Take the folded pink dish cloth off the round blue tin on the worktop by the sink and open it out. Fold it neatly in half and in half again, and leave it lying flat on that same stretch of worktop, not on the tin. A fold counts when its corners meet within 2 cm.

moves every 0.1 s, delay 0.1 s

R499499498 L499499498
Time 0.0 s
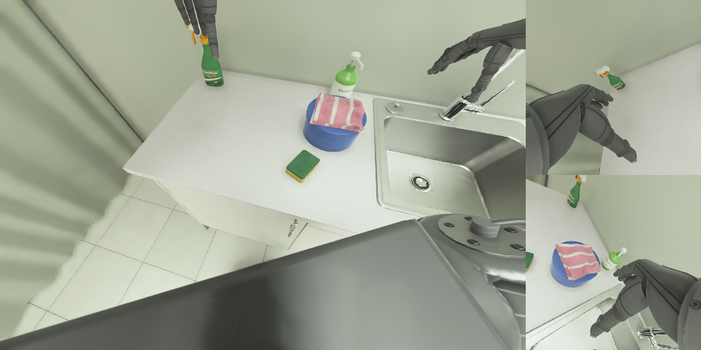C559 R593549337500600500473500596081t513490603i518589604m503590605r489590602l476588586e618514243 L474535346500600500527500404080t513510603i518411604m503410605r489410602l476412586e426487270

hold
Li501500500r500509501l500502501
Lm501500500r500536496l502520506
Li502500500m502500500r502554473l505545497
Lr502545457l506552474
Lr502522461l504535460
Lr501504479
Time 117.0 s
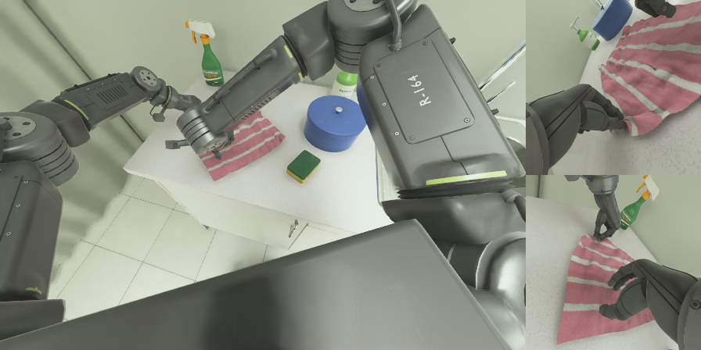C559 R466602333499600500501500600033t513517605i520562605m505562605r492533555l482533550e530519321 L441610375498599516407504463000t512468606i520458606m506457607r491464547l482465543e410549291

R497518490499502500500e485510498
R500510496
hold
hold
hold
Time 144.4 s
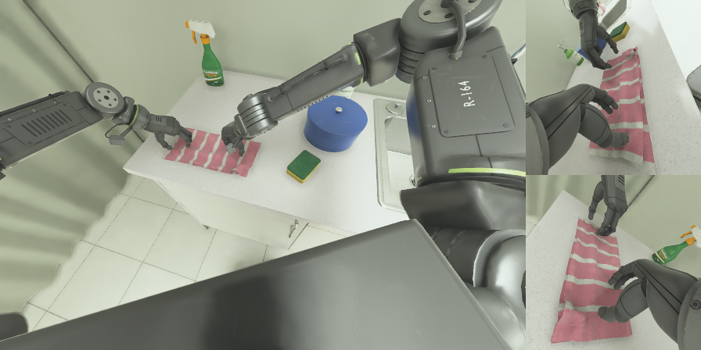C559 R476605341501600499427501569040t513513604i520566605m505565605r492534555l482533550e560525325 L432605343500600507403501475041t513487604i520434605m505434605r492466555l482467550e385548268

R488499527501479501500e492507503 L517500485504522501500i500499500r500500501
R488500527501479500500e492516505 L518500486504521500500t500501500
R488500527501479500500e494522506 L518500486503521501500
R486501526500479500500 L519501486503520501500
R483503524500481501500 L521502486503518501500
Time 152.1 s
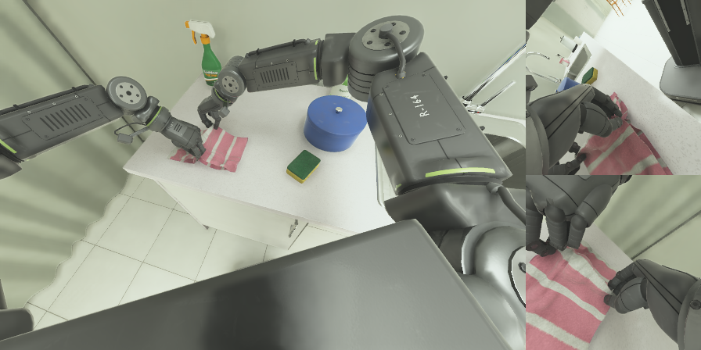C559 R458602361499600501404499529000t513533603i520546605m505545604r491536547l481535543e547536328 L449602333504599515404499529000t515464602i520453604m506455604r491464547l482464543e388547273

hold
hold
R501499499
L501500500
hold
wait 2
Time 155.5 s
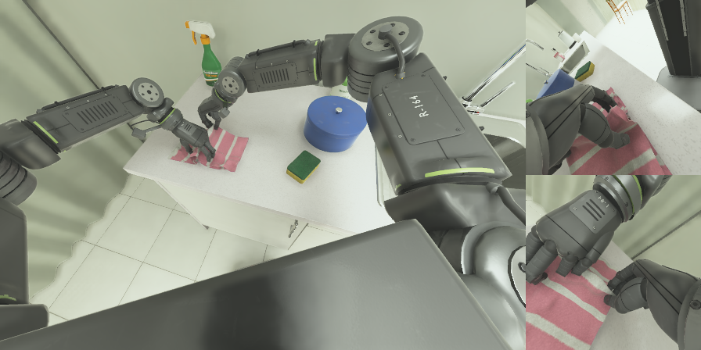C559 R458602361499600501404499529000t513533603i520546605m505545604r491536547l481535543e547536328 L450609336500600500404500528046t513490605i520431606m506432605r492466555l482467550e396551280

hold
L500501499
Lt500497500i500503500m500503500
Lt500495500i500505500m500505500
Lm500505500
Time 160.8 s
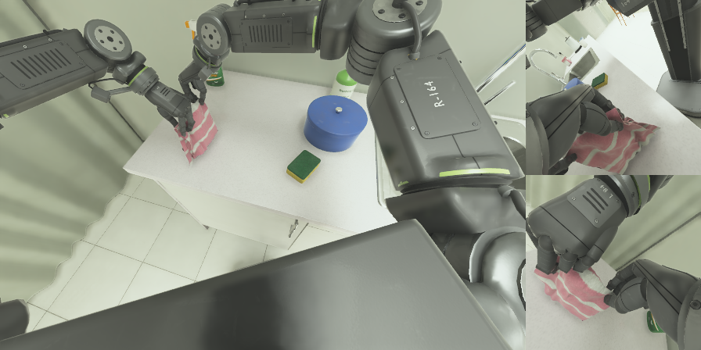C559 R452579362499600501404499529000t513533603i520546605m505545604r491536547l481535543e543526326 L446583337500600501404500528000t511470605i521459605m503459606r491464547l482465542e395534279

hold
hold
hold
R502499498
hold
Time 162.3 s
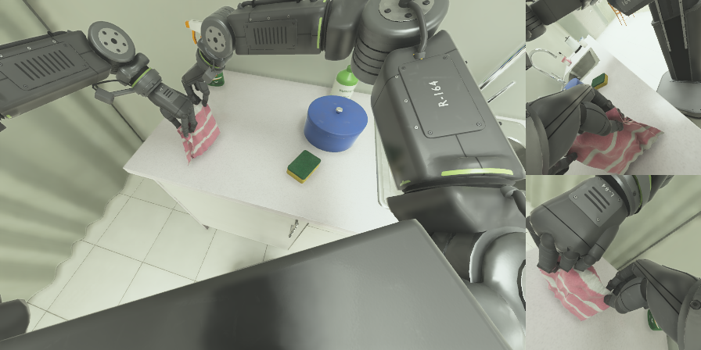C559 R456581361499600501404499529000t513533603i520546605m505545604r491536547l481535543e547526326 L449584337500600501404500528000t511470605i521459605m503459606r491464547l482465542e396534279

R537519491 L535517492
R536520491 L533519491e512505511
R534522491 L531520492
R533523492 L530521492
R532525492 L529521492
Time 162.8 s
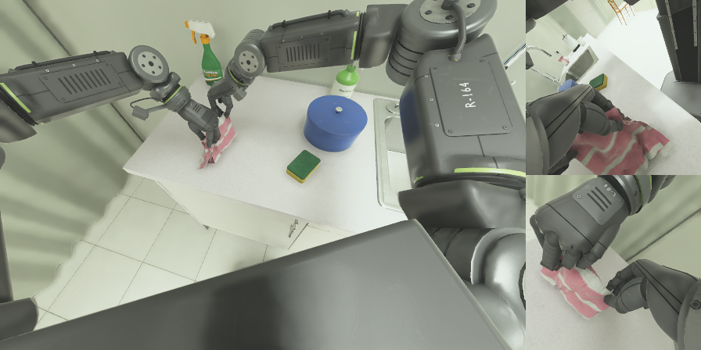C559 R470589358499600501404499529000t513533603i520546605m505545604r491536547l481535543e561527325 L463592334500600501404500528000t511470605i521459605m503459606r491464547l482465542e399536283

R532526492 L528522492
R531527491e523511496 L528522492
R530527491e522509495 L527523493
R530527492 L527523492
R530527492 L526523492
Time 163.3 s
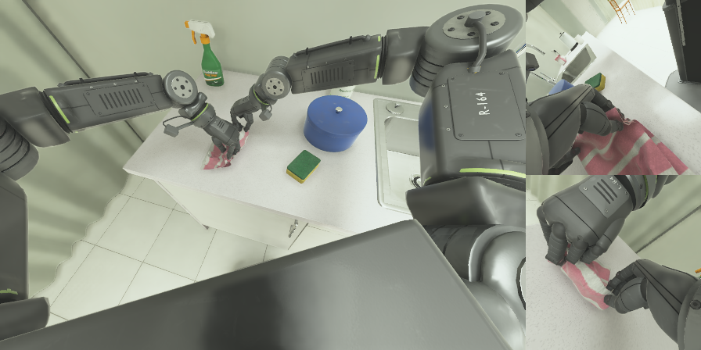C559 R484600355499600501404499529000t513533603i520546605m505545604r491536547l481535543e572531323 L475602331500600500404500528000t511470605i521459605m503459606r491464547l482465542e404541287

R527525493 L524520493e516510510
R523521493 L520517494e515507509
R514513495 L513510496
L506505497
hold
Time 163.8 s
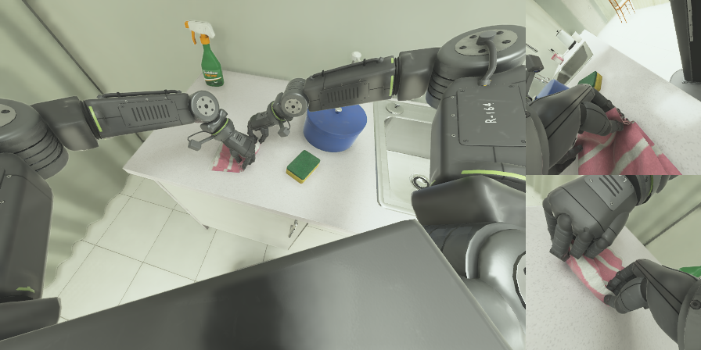C559 R495611353499600501404499529000t513533603i520546605m505545604r491536547l481535543e580536321 L484611329500600500404500528000t511470605i521459605m503459606r491464547l482465542e410544291

hold
hold
hold
hold
R499499499 L498500499
hold
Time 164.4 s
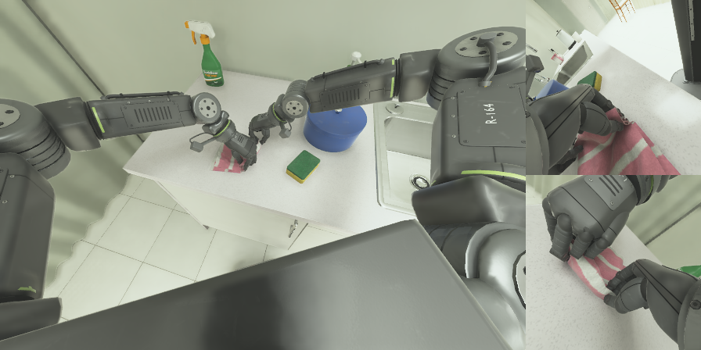C559 R495611353499600501404499529000t513533603i520546605m505545604r491536547l481535543e580536321 L485611329500600501404500528000t511470605i521459605m503459606r491464547l482465542e410544291

hold
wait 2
R499501498t501512495i499493497m500494497l500500501
R499502498t500504498i500500499m500501499r501498502l501498502
R499503498t499494501i500507501m500508501r500499504l500499504
R500503499t499491501i500510500m500510501r500499505l501499504
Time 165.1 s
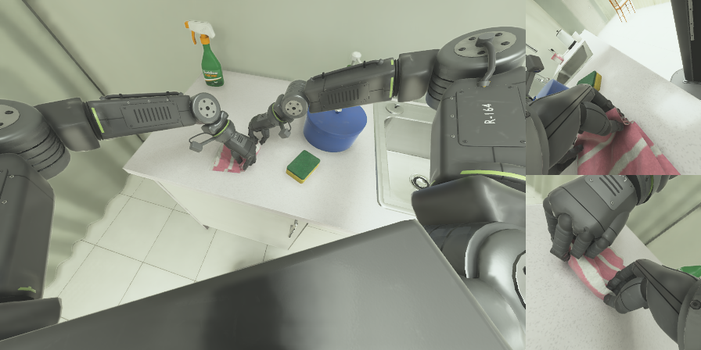C559 R495611353499600501404499529000t514532603i520546605m506545604r491536547l481535543e580536321 L485611329500600501404500528000t511470605i521459605m503459606r491464547l482465542e410545291

Rt499489501i500510500m500510501r500499504l500499503
Rt500493501i500505500m500505501r500500502l500500501
Rt500497500r500500502l500500501
R499497499500499500500r500500502l501500501
R500488500500494500500t500501500
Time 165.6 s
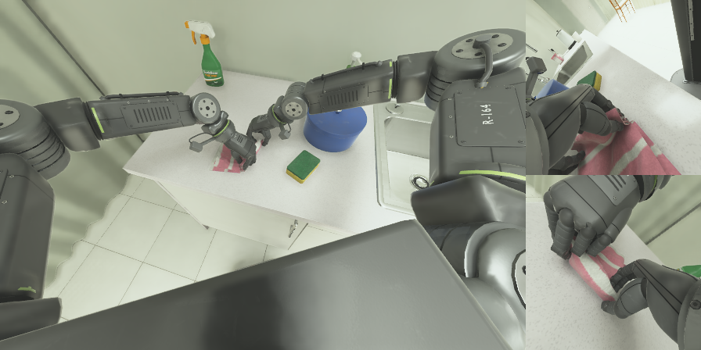C559 R495612353499600501404499529021t513522604i520556605m505556606r491534553l481534547e580537321 L485611329500600501404500528000t511470605i521459605m503459606r491464547l482465542e410545291

R499477502499488499500r500500502l500500501
R495473503499482499500l500500501
R489476504499480499500r500500501l500500501
R481485504500479500500
R475493505500479500500
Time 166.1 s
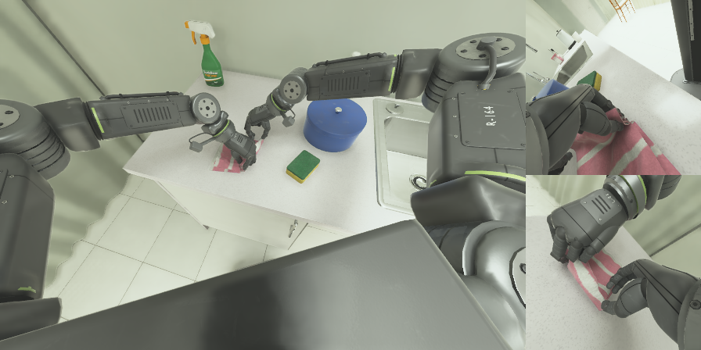C559 R494605354500600500401500512020t513523604i520556605m505556606r492534555l482533549e580538321 L485611329500600501404500528000t511470605i521459605m503459606r491464547l482465542e410545291

R470499505500479500500e463512514
R467502506500479500500l500500501
R466502506500479500500
R466503506501479501500
R469503505501480501500
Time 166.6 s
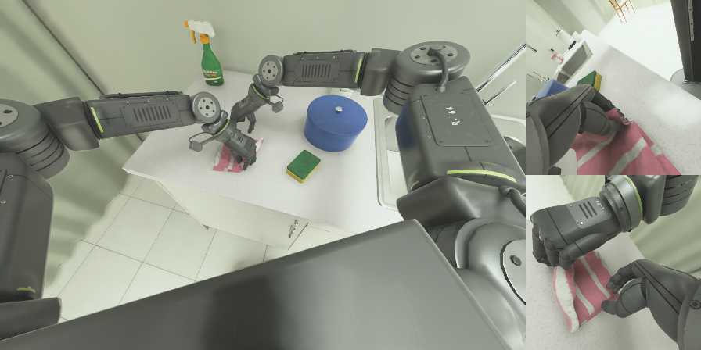C559 R482603357500600499402500480020t513523604i520556605m505556606r492534555l482533550e565543326 L485611329500600501404500528000t511470605i521459605m503459606r491464547l482465542e410544291

R473503504501483501500
R482501502500489500500
hold
hold
hold
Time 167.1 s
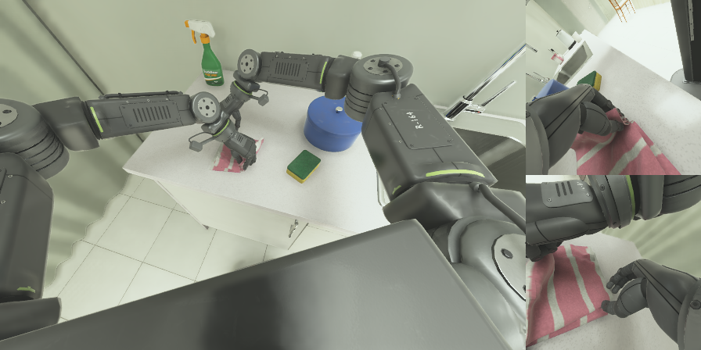C559 R471604359500600499409500459020t513523604i520556605m505556606r492534555l482533550e551548328 L485611329500600501404500528000t511470605i521459605m503459606r491464547l482465542e411544291

hold
hold
R498508495
R497516492
R497521492
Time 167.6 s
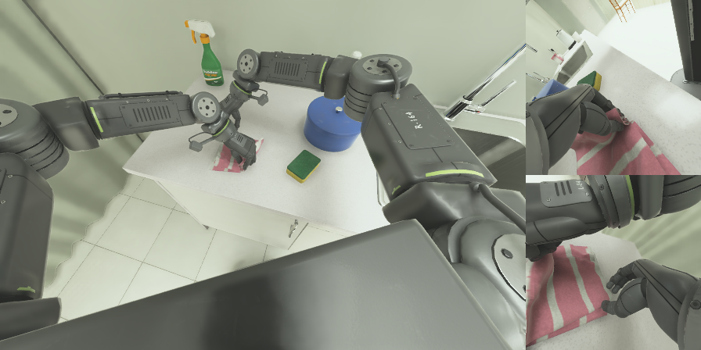C559 R471605359500600500409500459020t513523604i520556605m505556606r492534555l482533550e551548328 L485611329500600501404500528000t511470605i521459605m503459606r491464547l482465542e410544291

R499519495
R502512499e498505499
R506506502
R508501504
R509500505
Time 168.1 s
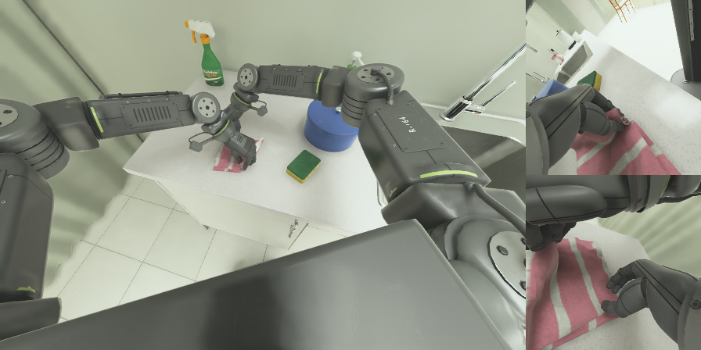C559 R471612358500600499409500459020t513523604i520556605m505556606r492534555l482533550e550551328 L485611329500600501404500528000t511470605i521459605m503459606r491464547l482465542e410544291

R507499503
hold
hold
hold
R500499498501500499500
R499500498503499495500
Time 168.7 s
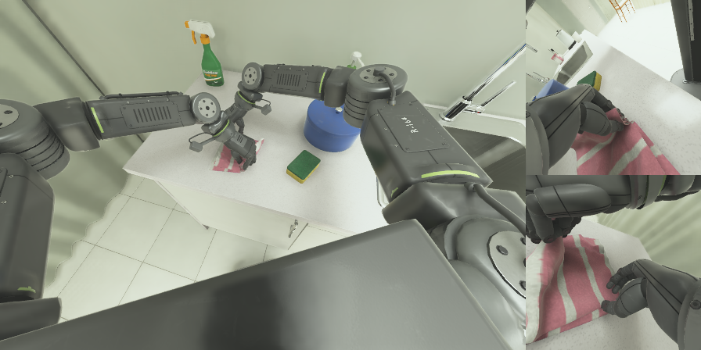C559 R474612359500600499409500459020t513523604i520556605m505556606r492534555l482533550e552552328 L485611329500600501404500528000t511470605i521459605m503459606r491464547l482465542e410544291

R499501498505499490500
R498501498505499491500
R499501499
R502501500501500498500
R505500502
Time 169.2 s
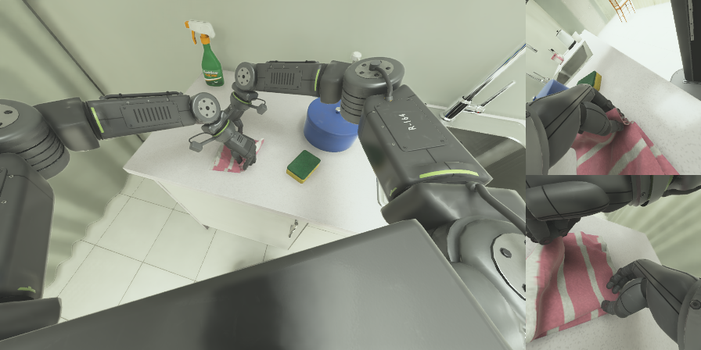C559 R473612359509599505409510459020t513523604i520555605m505556605r492534555l482533550e549549328 L485611329500600501404500528000t511470605i521459605m503459606r491464547l482465542e411544291

R507500504
R508500504
R508500504m500500499
R507499503
R505499502
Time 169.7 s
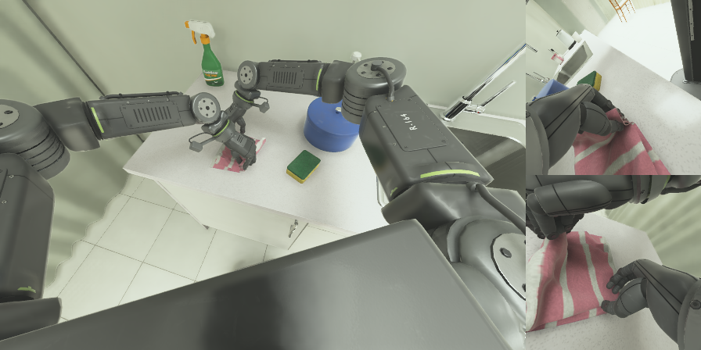C559 R476612361510599505410511459020t513523604i520556605m505555605r492534555l482533550e550549328 L485611329500600501404500528000t511470605i521459605m503459606r491464547l482465542e410544291

hold
R501500499m500500501
Ri500499500
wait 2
R502491499499502500500
R504484499498505501500t500497500i501502500m500504500
